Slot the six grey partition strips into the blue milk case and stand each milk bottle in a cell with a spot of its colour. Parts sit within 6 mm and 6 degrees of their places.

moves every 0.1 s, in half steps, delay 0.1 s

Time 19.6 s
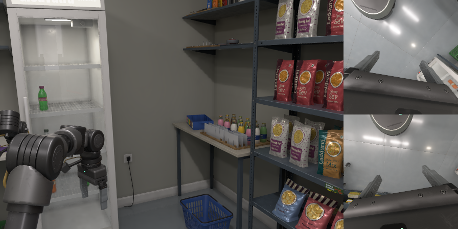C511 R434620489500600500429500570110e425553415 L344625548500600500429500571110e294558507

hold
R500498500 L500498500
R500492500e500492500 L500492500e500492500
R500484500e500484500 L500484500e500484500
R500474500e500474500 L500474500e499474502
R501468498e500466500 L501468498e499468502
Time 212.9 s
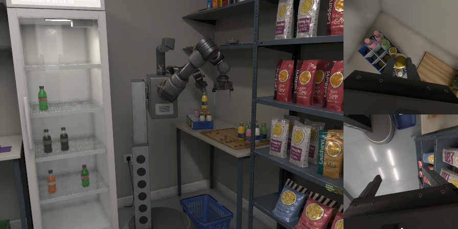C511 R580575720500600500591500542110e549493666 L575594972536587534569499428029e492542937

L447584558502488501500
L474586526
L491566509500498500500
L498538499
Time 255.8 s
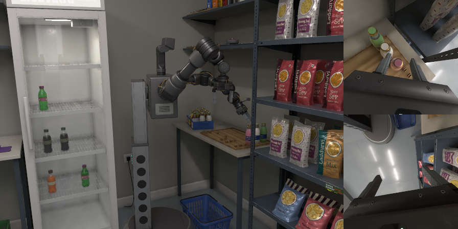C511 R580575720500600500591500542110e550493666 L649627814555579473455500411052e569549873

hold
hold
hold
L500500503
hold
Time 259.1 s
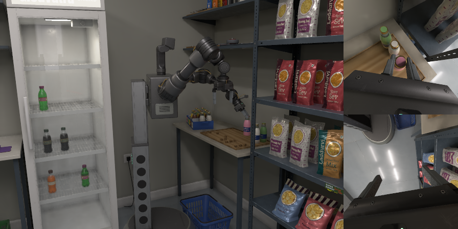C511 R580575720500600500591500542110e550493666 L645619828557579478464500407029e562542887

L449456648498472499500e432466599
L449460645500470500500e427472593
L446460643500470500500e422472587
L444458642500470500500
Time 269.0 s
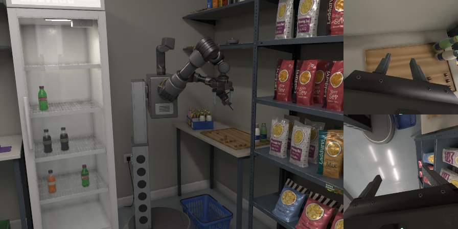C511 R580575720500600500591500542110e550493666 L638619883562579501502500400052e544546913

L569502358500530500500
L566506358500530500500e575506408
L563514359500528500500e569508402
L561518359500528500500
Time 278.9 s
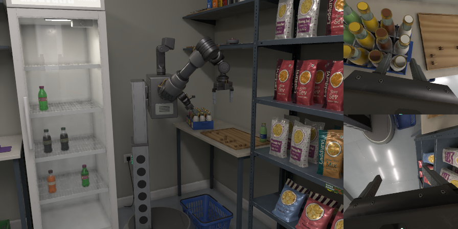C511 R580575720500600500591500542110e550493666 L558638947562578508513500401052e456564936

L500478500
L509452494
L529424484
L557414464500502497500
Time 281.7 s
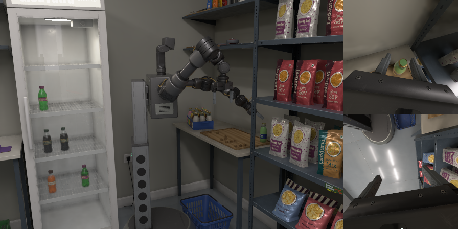C511 R580575720500600500591500542110e550493666 L680626830578562489485500401052e572561863

L510506490
hold
L499500504
hold
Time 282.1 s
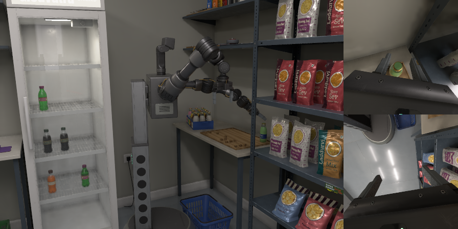C511 R580575720500600500591500542110e550493666 L681626828578561489485500401052e572562860

hold
L500508500
L500518500
L499538502
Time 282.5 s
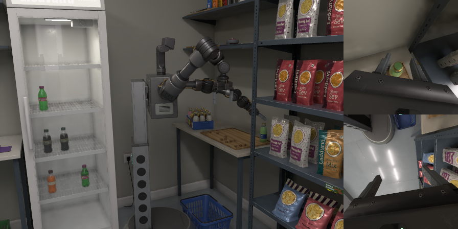C511 R580575720500600500591500542110e550493666 L681628828578561489485500401052e572563859

L499552502
L500552500
L500536500
L500516500
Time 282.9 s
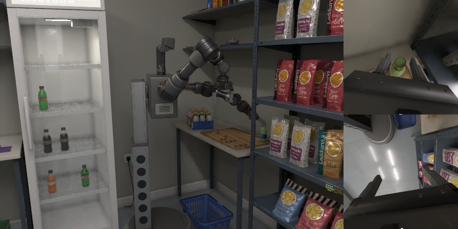C511 R580575720500600500591500542110e550493666 L681637828578561489485500401052e572570856

hold
hold
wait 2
L500500500500500500467
hold
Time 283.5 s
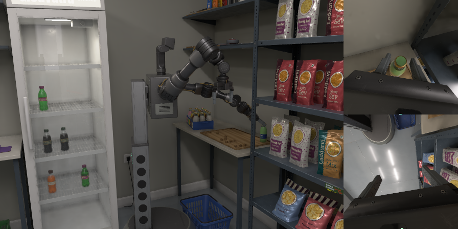C511 R580575720500600500591500542110e550493666 L681638828578561489485500401052e572571856

hold
hold
hold
hold
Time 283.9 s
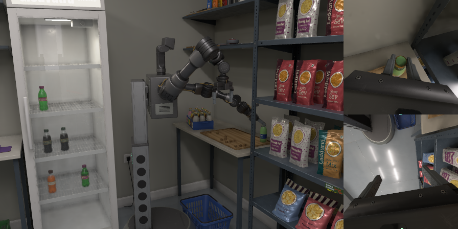C511 R580575720500600500591500542110e550493666 L681638828578561489485500401029e572571856

L500496500
L500492500
L500482500
L500462500
L495442507
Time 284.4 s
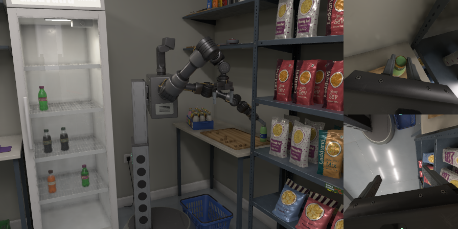C511 R580575720500600500591500542110e550493666 L681635828578562489486500401029e572569857

L486422520
L473418549500496500500e489422578
L456426584498494499500
L439440614498492499500
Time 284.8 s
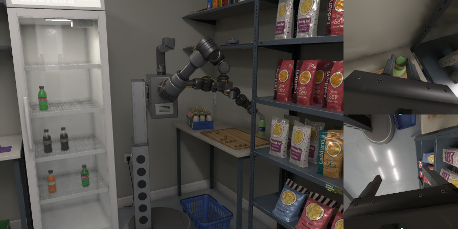C511 R580575720500600500591500542110e550493666 L677621836578562490488500401029e570555871

L430452627500492500500
L425456631500490500500
L424458628500490500500
L422460628500490500500e419464612
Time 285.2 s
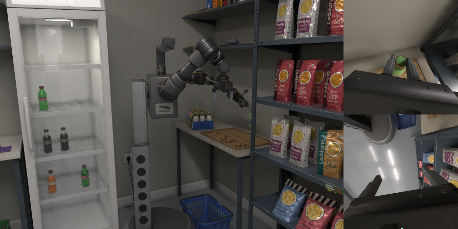C511 R580575720500600500591500542110e550493666 L663612861579562495494500400029e558547896

L421460625500490500500e413468602
L418466626500490500500e409474595
L417472625501490498500e406484588
L413478627501490498500e397488584
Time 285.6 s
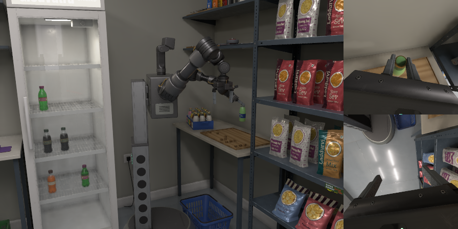C511 R580575720500600500591500542110e550493666 L647605886579562501501500400029e541541915

L411480626500490500500
L411478623498490499500
L409478622500490500500
L407478621500490500500
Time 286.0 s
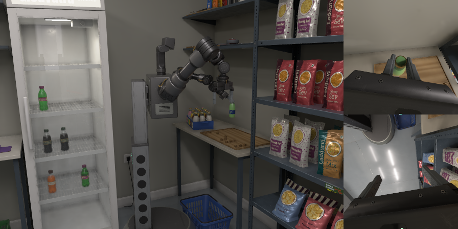C511 R580575720500600500591500542110e550493666 L630602910579562506507500400029e519541929

L406478619500490500500
L405478617501490498500e383516537
L402478617501488498500
L400478613500490500500
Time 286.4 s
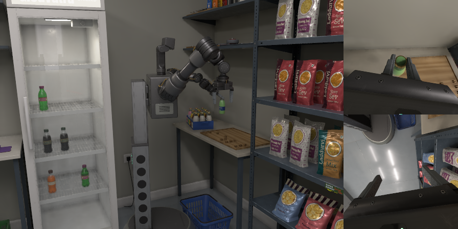C511 R580575720500600500591500542110e550493666 L612598933578562511514500401029e496545937

L398480614500490500500
L399478612501490498500
L396478613501488498500
L395478610500488500500
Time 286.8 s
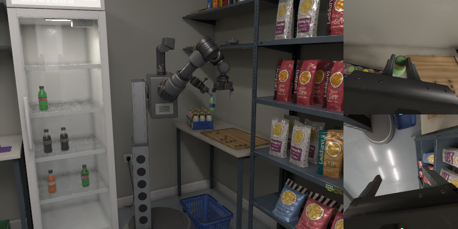C511 R580575720500600500591500542110e550493666 L592594955577562517521500402029e476553939

L394480609500490500500
L394482609501490498500
L389488608501490498500e438540488
L390504603501490498500e449542489
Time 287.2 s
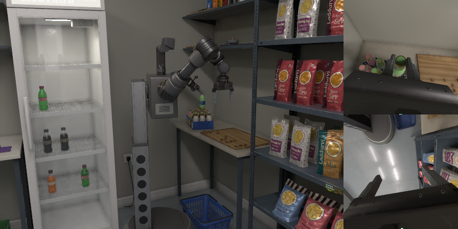C511 R580575720500600500591500542110e550493666 L571591976576562522528500404029e462560937

L396526595498490499500
L412556580500490500500
L440580553
L470584525
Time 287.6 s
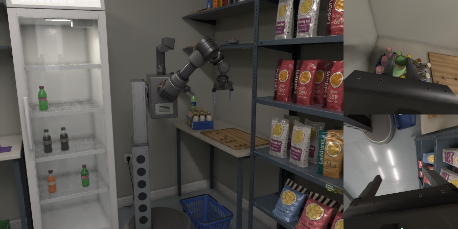C511 R580575720500600500591500542110e550493666 L553601992575561526533500406029e454567935

L490568507e492520494
L497542500e498512499
L501516498
hold
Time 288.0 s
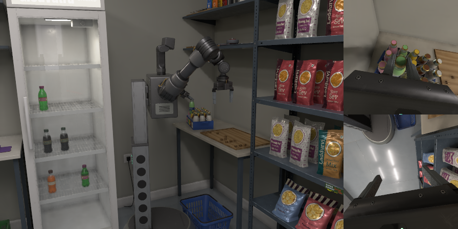C511 R580575720500600500591500542110e550493666 L552612993574562526533500406029e453569934

hold
hold
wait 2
L500496497
L501494496
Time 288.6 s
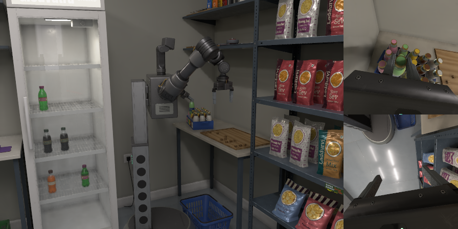C511 R580575720500600500591500542110e550493666 L552612993574562526533500406029e453569934

hold
hold
hold
L498506499
L499516502
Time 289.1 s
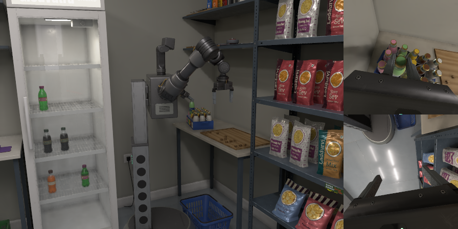C511 R580575720500600500591500542110e550493666 L552612993574561526533500406029e453569934

L497528500
L498534499
L500540497
L500546497e503510500
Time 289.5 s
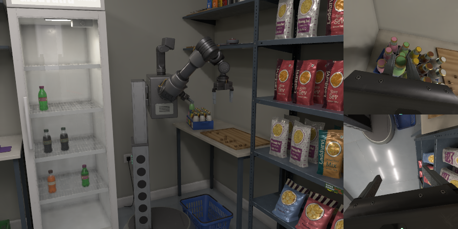C511 R580575720500600500591500542110e550493666 L552619993574561526533500406029e453570934

L500556497e506516499
L498564499
L498564499
L498556499
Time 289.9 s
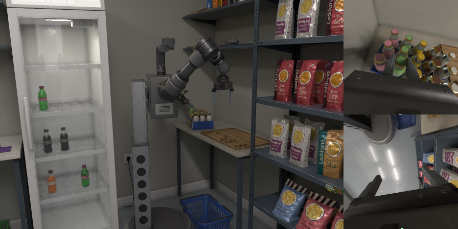C511 R580575720500600500591500542110e550493666 L552631993575561526533500406029e455572934

L498538499e510496503
L498522499e513482506
L500508497e508480506
hold
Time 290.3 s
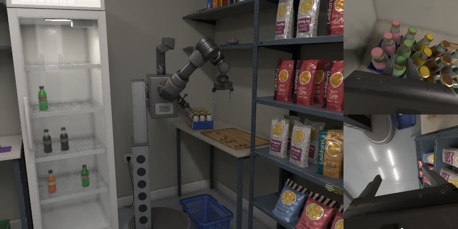C511 R580575720500600500591500542110e550493666 L552637993575561526533500406029e457570935

hold
hold
hold
hold
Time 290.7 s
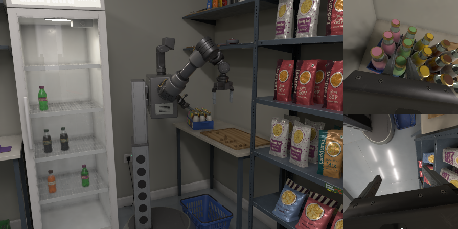C511 R580575720500600500591500542110e550493666 L552637993574561526533500406029e457569935

hold
hold
L498500499
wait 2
L500500500500500500523
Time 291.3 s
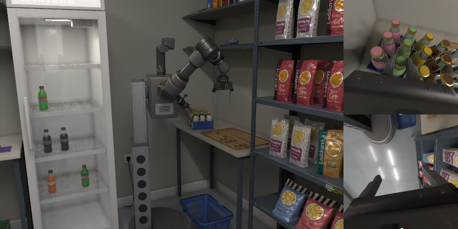C511 R580575720500600500591500542110e550493666 L552637993575561526533500406029e457570935

hold
hold
hold
hold
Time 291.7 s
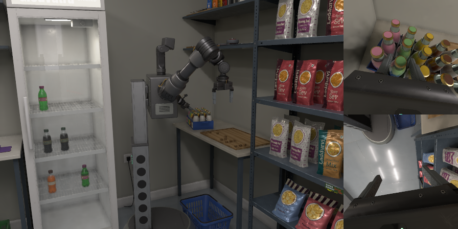C511 R580575720500600500591500542110e550493666 L552637993575561526533500406052e457570935

hold
L498492499
L498476499e493486500
L498454486
L499430463
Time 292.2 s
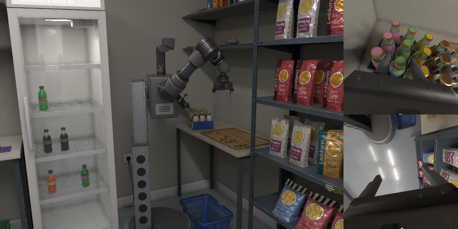C511 R580575720500600500591500542110e550493666 L552634993575561526533500406052e455568935

L494418429
L490412400500500500500
L487426383e435520471
L488448379e444520472
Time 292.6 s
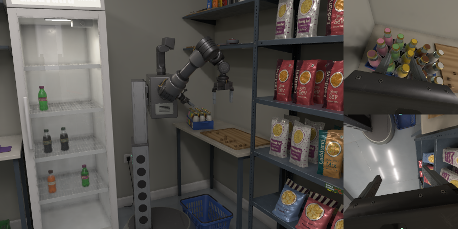C511 R580575720500600500591500542110e550493666 L551619978574561527533500406052e442570930

L491472395e459518478
L494496425
L498506457
hold
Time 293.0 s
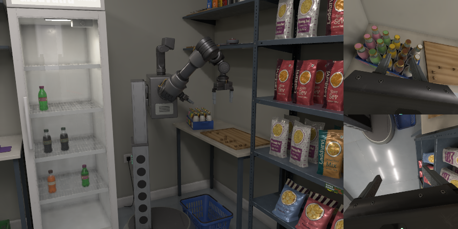C511 R580575720500600500591500542110e550493666 L549614960574561527533501406052e436572927

hold
hold
hold
hold
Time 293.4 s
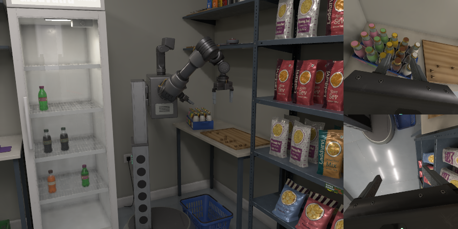C511 R580575720500600500591500542110e550493666 L549615959574561526533500406052e436572927

hold
hold
hold
hold
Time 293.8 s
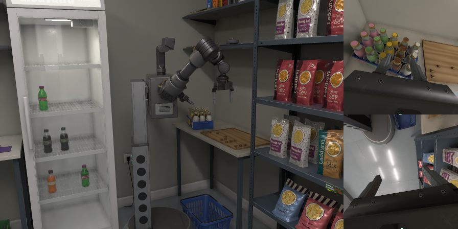C511 R580575720500600500591500542110e550493666 L549615959575561526533500406052e436572927

hold
hold
hold
hold
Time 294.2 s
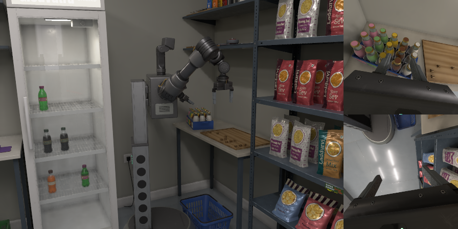C511 R580575720500600500591500542110e550493666 L549615959575561526533500406052e436572927

done
